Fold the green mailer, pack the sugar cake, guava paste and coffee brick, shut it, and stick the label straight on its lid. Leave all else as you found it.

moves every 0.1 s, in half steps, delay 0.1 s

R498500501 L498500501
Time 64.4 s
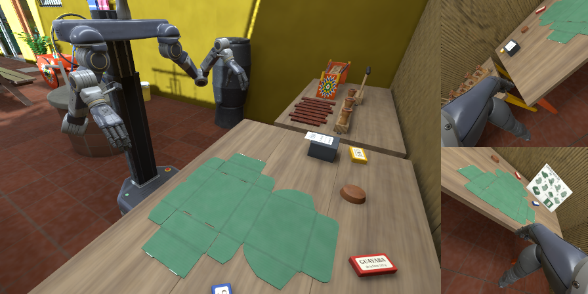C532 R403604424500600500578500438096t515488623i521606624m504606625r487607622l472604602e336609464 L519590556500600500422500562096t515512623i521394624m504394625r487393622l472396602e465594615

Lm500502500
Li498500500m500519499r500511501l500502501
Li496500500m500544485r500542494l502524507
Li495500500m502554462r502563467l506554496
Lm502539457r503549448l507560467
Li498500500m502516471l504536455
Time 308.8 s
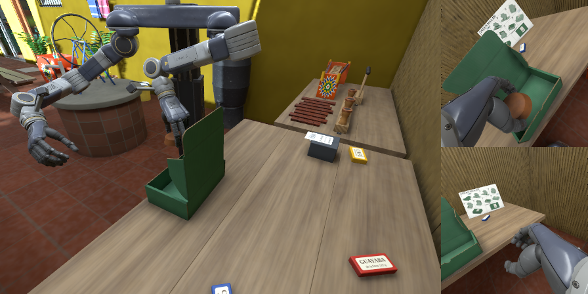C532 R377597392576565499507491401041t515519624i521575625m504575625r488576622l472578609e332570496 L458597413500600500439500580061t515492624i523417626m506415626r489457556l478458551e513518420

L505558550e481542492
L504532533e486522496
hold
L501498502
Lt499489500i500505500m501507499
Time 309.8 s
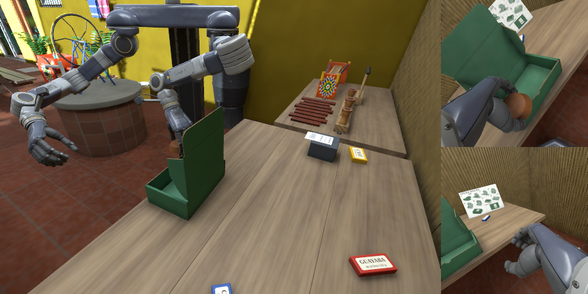C532 R377597393576565499507491401041t515519624i521575625m504575625r488576622l472578609e332570496 L459607421500600500439500579061t514492625i524418626m507415626r489457556l478458551e509527418

hold
L528504487
L557508472
L572516465e574488517
L570528466500498500500e564490518
L548548479e536510509
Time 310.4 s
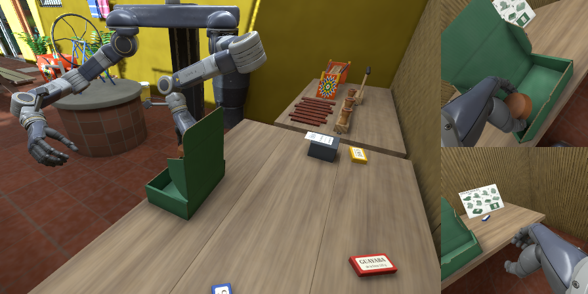C532 R377597393576565499507491401041t515519624i521575625m504575625r488576622l472578609e332570496 L471610415500600500439500579061t514492625i524418626m507416626r489457556l478458551e523525422

L521564491
L506572498t501489499e501568502
L501570502e512584508
L503558503e514578514
L503542503
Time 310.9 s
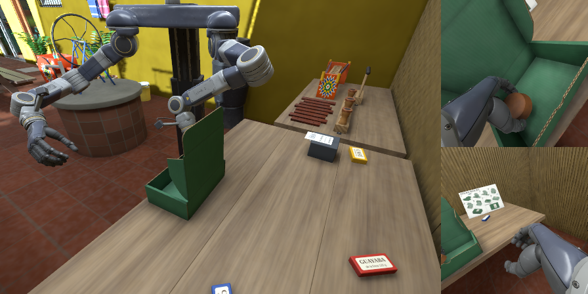C532 R377597392576565499507491401041t515519624i521575625m504575625r488576622l472578609e332570496 L476627412501600501438500579061t515492624i524418626m507416626r489457556l478458551e525538423

L501528502
L498518501e505524506
L500508503
hold
L501498502
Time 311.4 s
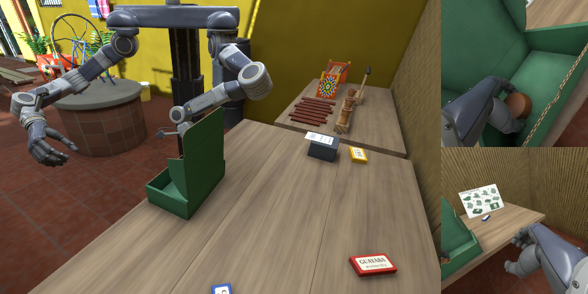C532 R377597393576565499507491401041t515519624i521575625m504575625r488576622l472578609e332570496 L476635412501600500438500579061t515492624i524418626m507416626r489457556l478458551e526548425

hold
Lt501492500i500503499m499505499
L501500502t500497500i500501500m500502500
Lt500501500i500499500m500499500
Lt500502500i500498500m500498500
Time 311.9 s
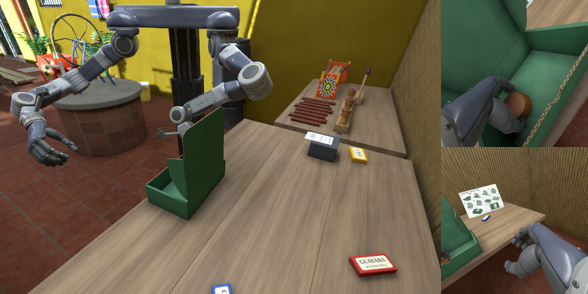C532 R377597393576565499507491401041t515519624i521575625m504575625r488576622l472578609e332570496 L476635412500600500438500579062t515493624i524417626m506415626r489457556l478458551e526548425

Lt500503500i500497500m500496500
Lt500504500i500495500m500496500
Lt500511500i500487500m500489500r500501502l501502502
Lt500509500r500502506l500501503
Lt500505500r500501504l501502506
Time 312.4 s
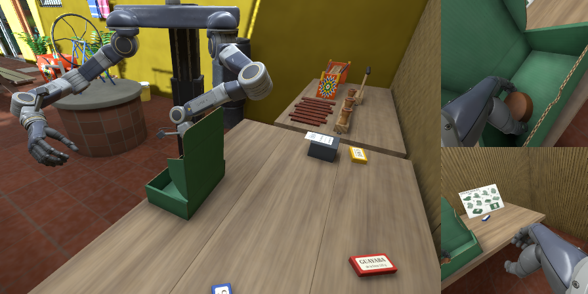C532 R377597393576565499507491401041t515519624i521575625m504575625r488576622l472578609e332570496 L476635412500600500438500579085t515504624i524404626m507404626r490459559l478460553e526548425

Ll500501504
Lr500500502l500500503
Ll500500502
Lr500500502
Lr500500502l501500501
Lr500500502l501500501
hold
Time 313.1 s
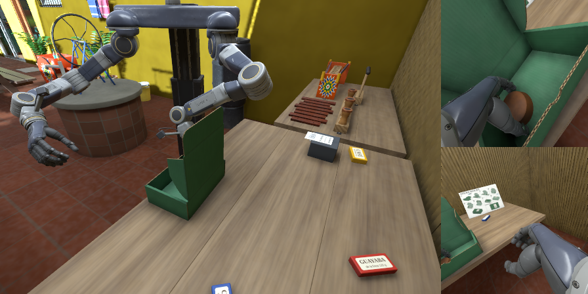C532 R377597393576565499507491401041t515519624i521575625m504575625r488576622l472578609e332570496 L476635412500600500438500579087t515505624i524403626m506402626r490459564l479461559e526548425

Lr500500501
Lr500501501
hold
L501496502
L501478502
L501454502
L501434502e514464499
L500422503e513454497
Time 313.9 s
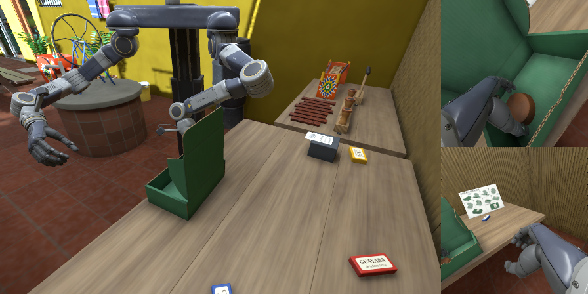C532 R377597393576565499507491401041t515519624i521575625m504575625r488576622l472578609e332570496 L476630412500600500438500579087t515504624i524403626m506402626r490460566l479461559e528545425

L494418505e507456496
L483422511e495464494
L459444523e466482484
L437470534e434504476
L432486537
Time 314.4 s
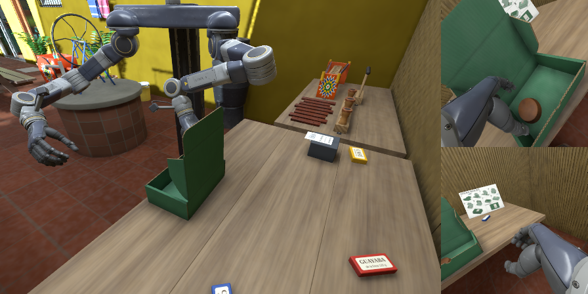C532 R377597393576565499507491401041t515519624i521575625m504575625r488576622l472578609e332570496 L471609415500600500438500579087t515504624i524403626m506402626r490460566l479461559e526535423

L444492533e432506483
L470496520e458492490
L492498506
L501498502
hold
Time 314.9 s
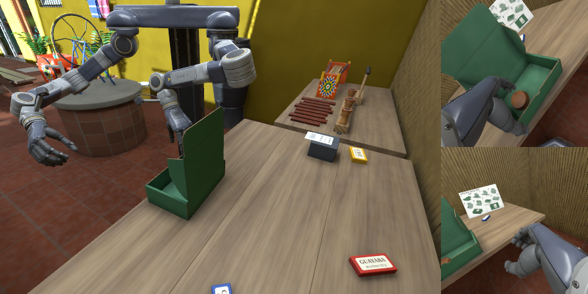C532 R377597393576565499507491401041t515519624i521575625m504575625r488576622l472578609e332570496 L459607421501600500438500579087t515504624i524403626m506402626r490460566l479461559e512536419

hold
Lt500501500i499498500r500500501
L501500502t500503500i498496500m499497500r500502512l501502506
Lt500506499i498494499m498494500r498488541l501500526
Lt500506499i498495499m498493500r496456553l497476545
Lt500504499i499496499m499495500r497433537l491442537
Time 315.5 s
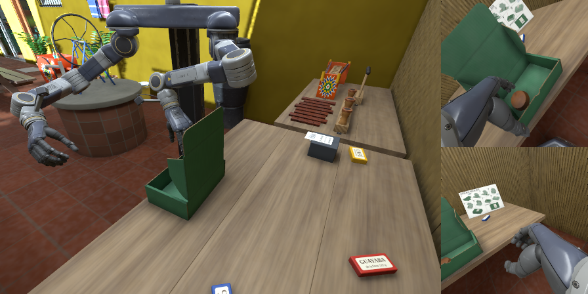C532 R377597393576565499507491401041t515519624i521575625m504575625r488576622l472578609e332570496 L459607421501600500438500579095t515508624i522398625m505399626r490461585l480464570e512536419

Lr500453513l493442515
Lr501476499l496462495
Lr501491499l500485494
L500496497t500496501i500507501m500504499r500502499l501499500
L499472477500498500500i500508501r500504500l501501501e500454497
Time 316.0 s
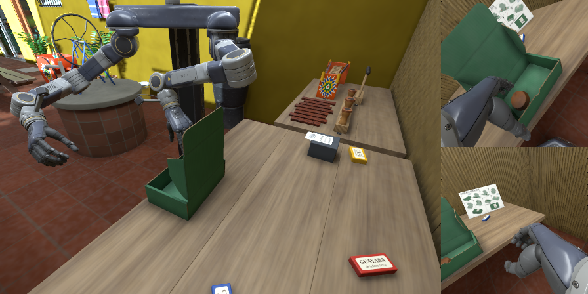C532 R377597393576565499507491401041t515519624i521575625m504575625r488576622l472578609e332570496 L459607421501600500438500579096t515512623i521394624m504394626r487395622l471398603e512536419

L496446454498496501500t500494501m500504500l500502501e507434499
L493430441500496500500t500494501i500502500r500503500l500502501e508424504
L495424434500494500500t500483502i499508501m500505500e509420508
L494420430500494500500t500496501i500502501m500501500e506434511
L494418430500494500500t500504499i500498500m500502500e506450511
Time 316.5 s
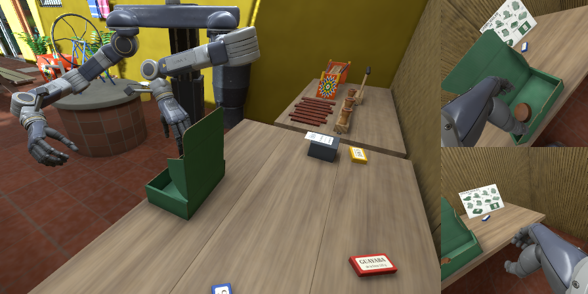C532 R377597393576565499507491401041t515519624i521575625m504575625r488576622l472578609e332570496 L458593408500600500435500576083t515500625i521405626m504400625r488401622l473402606e513519420

L494420433500494500500
L494420433498494501500
L495420431498496501500
L495422431500496500500e485468507
L501422432500494500500e481466508
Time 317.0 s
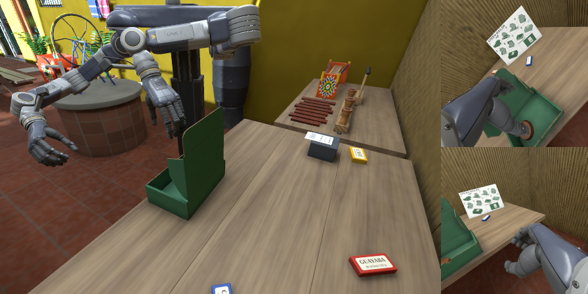C532 R377597393576565499507491401041t515519624i521575625m504575625r488576622l472578609e332570496 L456570388500600500431500573087t515504624i521403626m505402625r488402622l473402606e513509422

L515424439498494501500e488472507
L550444459497494500500
L584470483497494500500
L603492503498496501500e588514519
L606508519500496500500e597534521
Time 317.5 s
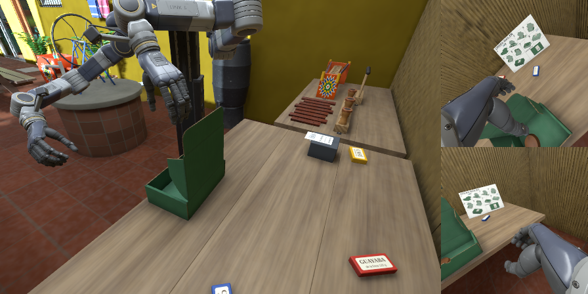C532 R377597393576565499507491401041t515519624i521575625m504575625r488576622l472578609e332570496 L468553374500600500427500569087t515504624i521403626m505402625r488402622l473402606e523504426

L606516525e595540528
L604516526500498500500e593546535
L604514526500496500500e587550540
L603514524e582544549
L603514524500498500500e577536559
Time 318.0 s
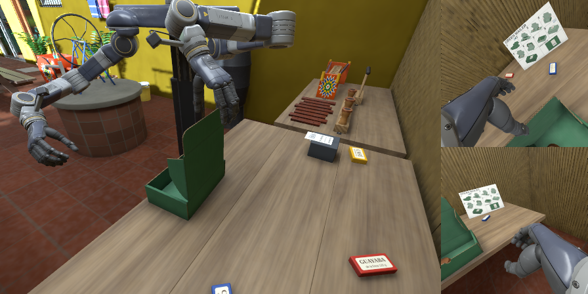C532 R377597393576565499507491401041t515519624i521575625m504575625r488576622l472578609e332570496 L495557380500600500425500567087t515504624i521403626m505402625r488402622l473402606e544513434

L604514526500496500500e571520568
L604516526e563500577
L602518527500496497500e557502580
L601520531e549514579
L598524534500496500500e544520583
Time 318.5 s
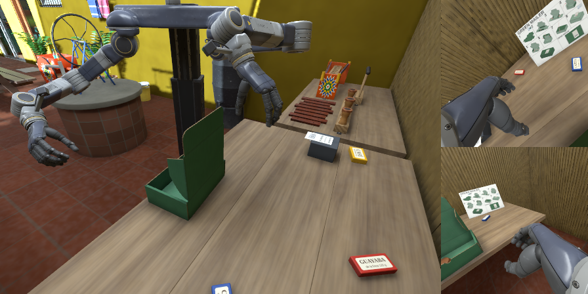C532 R377597393576565499507491401041t515519624i521575625m504575625r488576622l472578609e332570496 L524561387500600500423500564087t515504624i521403626m505402625r488402622l473402606e563518454

L594530539500494500500e540522586
L591532542500492500500
L591536545500492500500
L591538545500494500500
L589536546500494500500
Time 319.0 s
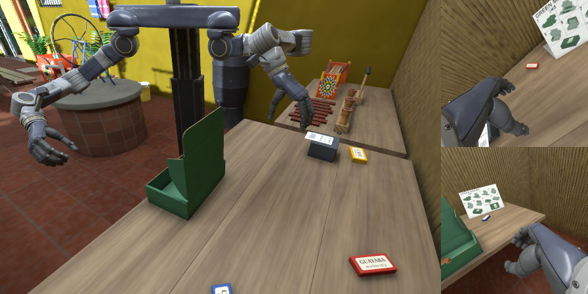C532 R377597393576565499507491401041t515519624i521575625m504575625r488576622l472578609e332570496 L550570397500600500420500560087t515504624i521403626m505402625r488402622l473402606e573526478

L589536546500492500500
L589536546499492498500
L589538546499492498500
L589538546500492500500e492524566
L585536544500492500500e490516554
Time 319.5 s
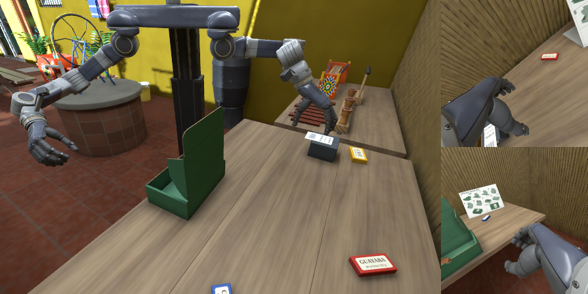C532 R377597393576565499507491401041t515519624i521575625m504575625r488576622l472578609e332570496 L575581410500600500416500555087t515504624i521403626m505402625r488402622l473402606e574535500

L568528535e492508540
L547520526499496498500e495492525
Re498498501 L539516520e499422514
L539516520500496500500e498386504
L555520530500494500500e492400499
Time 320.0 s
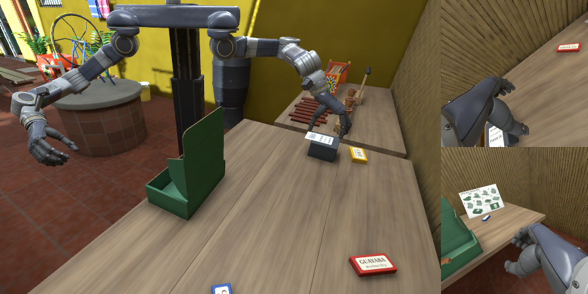C532 R377597393576565499507491401041t515519624i521575625m504575625r488576622l472578609e332570496 L592588418500600500414500551087t515504624i521403626m505402625r487402622l473402606e573530511

L573530539500494500500e489426499
L586534546500494500500e492458499
L592534546499492498500e497486500
L591536547499492498500e501506502
L588538544500494500500e504522502
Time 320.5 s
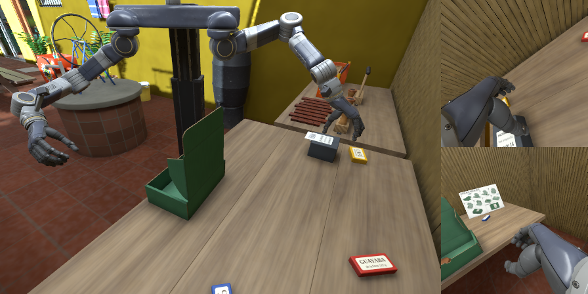C532 R377597393576565499507491401041t515519624i521575625m504575625r488576622l472578609e332570496 L613597428500600500411500545087t515504624i521403626m505402625r487402622l473402606e571513510

L588538544500492500500e507536499
L588536544499492498500e507544499
L589538546500494497500e508550494
L589538546502494499500
L584534542500492500500
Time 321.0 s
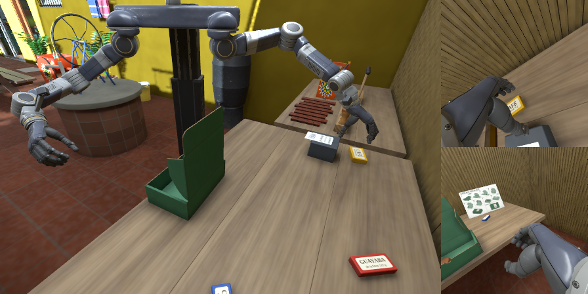C532 R377597393576565499507491401041t515519624i521575625m504575625r488576622l472578609e332570496 L638608441500600500408500539087t515504624i521403626m505402625r487402622l473402606e573524509

L576530539499492498500
L552522525
L520510512
hold
hold
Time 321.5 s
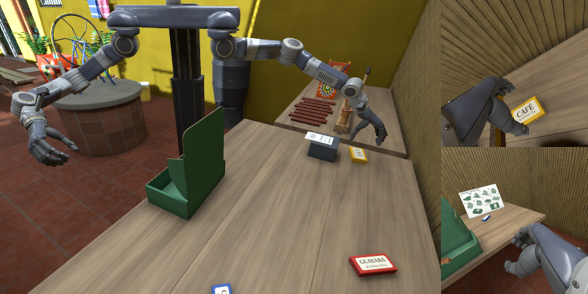C532 R377597393576565499507491401041t515519624i521575625m504575625r488576622l472578609e332570496 L655615449500600500406500535087t515504624i521403626m505402625r487402622l473402606e573537505

hold
hold
L503532510500498500500
L505566516e497542484
L503580513e495552478
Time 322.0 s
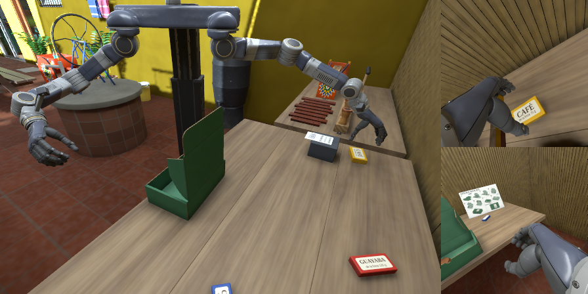C532 R377597393576565499507491401041t515519624i521575625m504575625r488576622l472578609e332570496 L655617450500600500406500535087t515504624i521403626m505402625r487402622l473402606e573538505

L504574507e493552475
L501558504
L500538503
L500518503
L498506501
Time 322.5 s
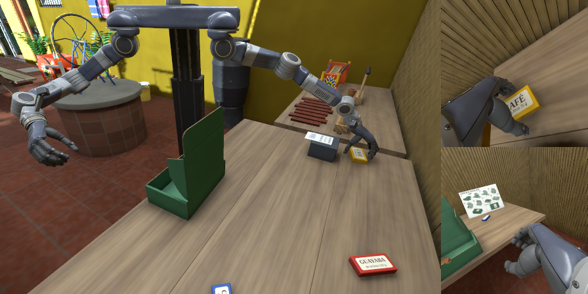C532 R377597393576565499507491401041t515519624i521575625m504575625r488576622l472578609e332570496 L656636452500600500406500534087t515504624i521403626m505402625r487402622l473402606e571551499

hold
hold
hold
hold
Lt500495500i500504500m499505500r500504500l500505502
hold
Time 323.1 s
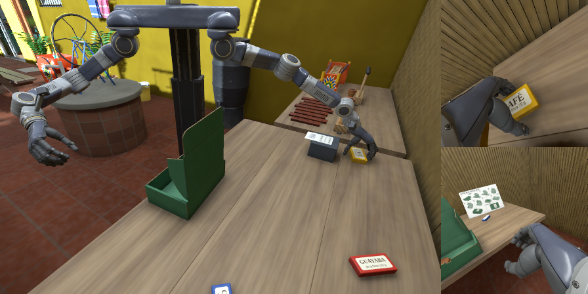C532 R377597393576565499507491401041t515519624i521575625m504575625r488576622l472578609e332570496 L656636452500600500406500534084t515503624i521404626m504404625r488403622l473404607e571551499

Lt500495500i500504500m500505500r500504500l500505502
Lt500495500i500504500m500505500r500504500l500506501
Lt500495500i500504500m500505500r500504500l499504500
Lt500495500i500504500m500505500r500504500l499502500
Lt500495500i500504500m500505500r500505500l499498499
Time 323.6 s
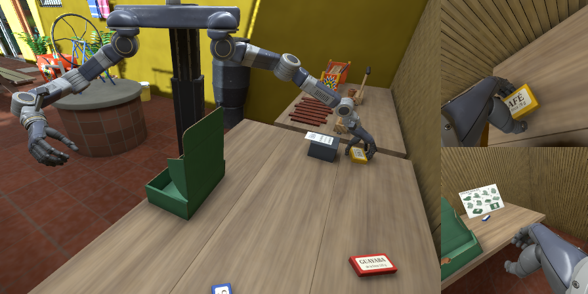C532 R377597393576565499507491401041t515519624i521575625m504575625r488576622l472578609e332570496 L656636452500600500406500534070t515495624i521410626m504411625r488409622l473417611e571551499

Lt500495500i500504500m500505500r500505500l499497498
Lt500496500i500504500m500505500r500505500l499497498
Lt500496500i500504500m500505500r500505500l499492498
Lt500496500i500504500m500505500r500505500
Lt500501500i500504500m500501500r500505500
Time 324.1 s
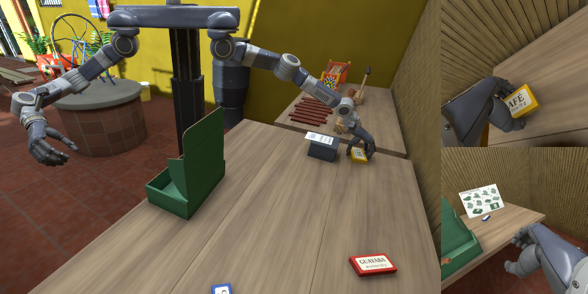C532 R377597393576565499507491401041t515519624i521575625m504575625r488576622l472578609e332570496 L656636452500600500406500534057t515489624i521417626m504418625r488417622l473413610e571551499

Lt500501500i500505500r500505500
Li500505500m500499500r500501500
Lt500498500i500500499m500501500
Lt500490500i500502500m500503500r500501500
Lt501483499i500505499m500504499
Lt501481498i500509499m500505499r500503499l500501500
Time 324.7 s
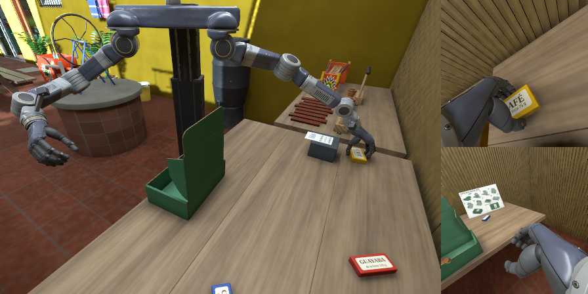C532 R377597393576565499507491401041t515519624i521575625m504575625r488576622l472578609e332570496 L656636452500600500406500534055t515490624i521420625m504420626r488420622l472409609e571551499

hold
Li500510499m500506499
Ll500502500
hold
hold
Lt500482498l500502500
hold
hold
Ll500502500
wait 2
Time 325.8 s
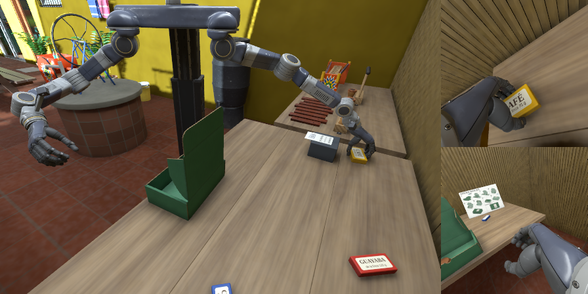C532 R377597393576565499507491401041t515519624i521575625m504575625r488576622l472578609e332570496 L656636452500600500406500534053t515488625i521420625m504420625r487420621l472417609e571551499

Lt499482498l500501500
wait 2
L500484500l500501500
L500466500
L500444503
L500430503l500501500
L500420503e508440522
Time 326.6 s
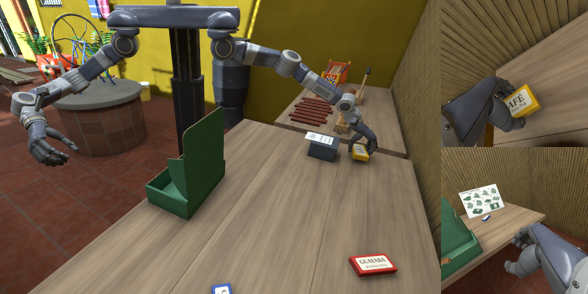C532 R377597393576565499507491401041t515519624i521575625m504575625r488576622l472578609e332570496 L656627451500600500406500534053t515488625i521420625m504420625r487420621l472418609e573544504

L500416503
L500422503
L500436500l500502500
L500464500
L498488501
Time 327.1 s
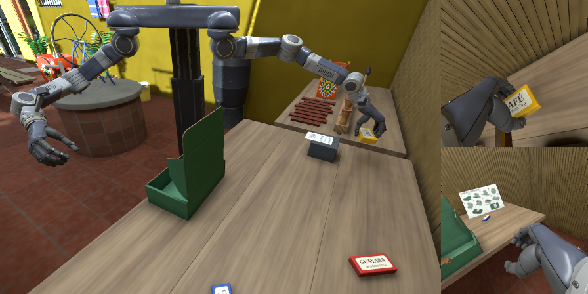C532 R377597393576565499507491401041t515519624i521575625m504575625r488576622l472578609e332570496 L656608452500600500406500534053t515488625i521420625m504420625r487420621l472419609e573533508

hold
Lm501506499l500502500
L500498500
Le498516504
Le498530507
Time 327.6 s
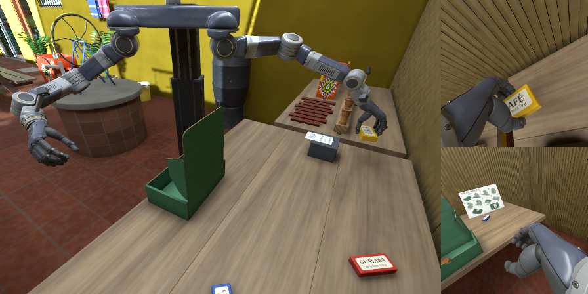C532 R377597393576565499507491401041t515519624i521575625m504575625r488576622l472578609e332570496 L656607451500600500406500534053t515489625i521421625m504420625r487421621l472421609e573532508

Le496540508
Le495546507
Le492544506
Le493544501
Le492540499
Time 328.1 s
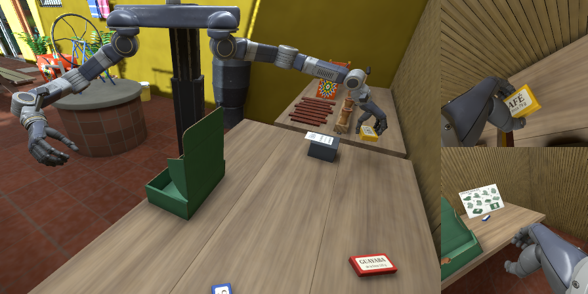C532 R377597393576565499507491401041t515519624i521575625m504575625r488576622l472578609e332570496 L656607452500600500406500534053t515489625i521421625m504420625r487421621l472421609e572543510

Le491542495
Le490544490
Le490542488
Le490540485
Le489538480
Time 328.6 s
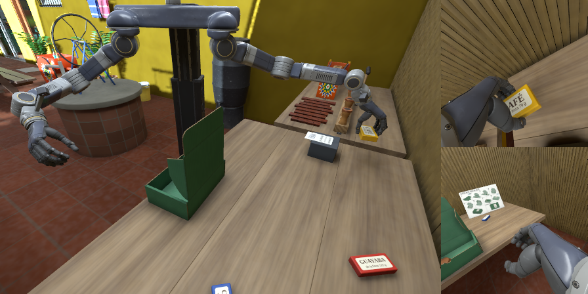C532 R377597393576565499507491401041t515519624i521575625m504575625r488576622l472578609e332570496 L656607452500600500406500534053t515489625i521421625m504420625r487421621l472421609e569555508

Le489536478
Le488534476
Le488532473
Le487530472
Le489528470
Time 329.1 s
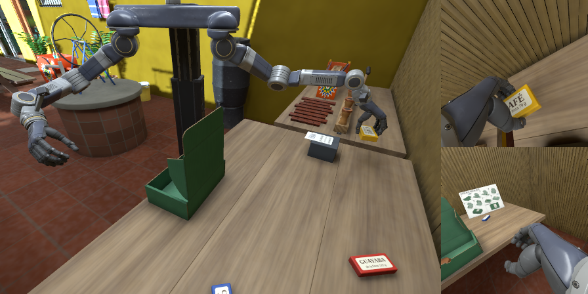C532 R377597393576565499507491401041t515519624i521575625m504575625r488576622l472578609e332569496 L656607452500600500406500534053t515489625i521421625m504420625r487421621l472421609e566564502

Le489524468
Le489522468
Le489518465
Le489516465
Le489514465
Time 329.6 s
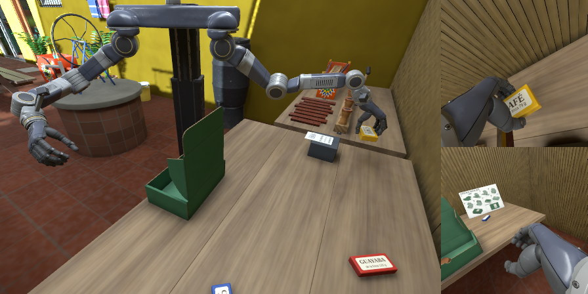C532 R377597393576565499507491401041t515519624i521575625m504575625r488576622l472578609e332570496 L656607451500600500406500534053t515489625i521421625m504420625r487421621l472421609e562571493

L480494491
L450484474499502498500e470538488
L430476462499504496500
L418472453499504496500
L413470450499506496500
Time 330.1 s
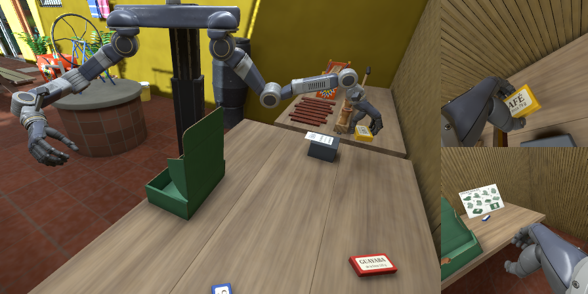C532 R377597393576565499507491401041t515519624i521575625m504575625r488576622l472578609e332569496 L642603444503600499407503536053t515489625i521421625m504420625r487421621l472421609e553582487

L413472450497506497500t501482497m500506499r501502500l501502500
L413472450497506497500
L413470450497506497500
L411470449497506497500
L410470450499506498500e480514491
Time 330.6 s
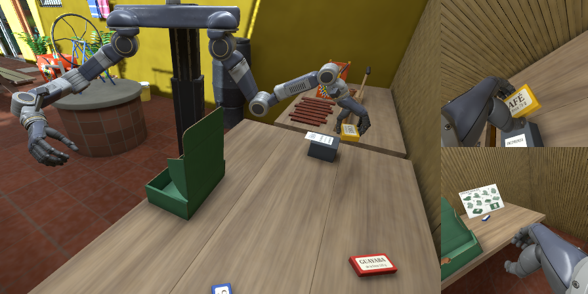C532 R377597393576565499507491401041t515519624i521575625m504575625r488576622l472578609e332570496 L618595430508600497409508541053t516489624i521421625m504421625r488421621l473422609e543591484

L411470451499508498500e485508491
L411468454499510498500e489506486
L410466457500512500500e495502481
L410464460503514500500e499496477
L410460463504516502500e507490474
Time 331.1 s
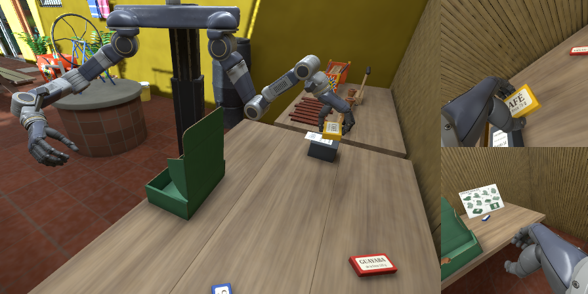C532 R377597393576565499507491401041t515519624i521575625m504575625r488576622l472578609e332570496 L596587418509600496413510548053t516489624i521421625m504421625r488421621l473422609e540592482

L411458467504518505500e512484470
L411458470505520506500e513480466
L410456473507522505500e517476460
L420460478507520505500
L436468482504516505500t499482498m500505499r500502500l500501500
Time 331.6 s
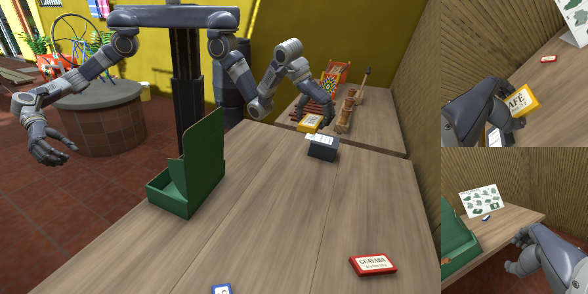C532 R377597393576565499507491401041t515519624i521575625m504575625r488576622l472578609e332570496 L571575409506600499423505563053t516489624i521421625m504421625r488421621l473422609e543588473

L446470482503514503500e528470480
L444468482504514505500e574434509
L429464480505518506500e598400518
L418460479505520506500e582390500
L411458477505522506500e554396474
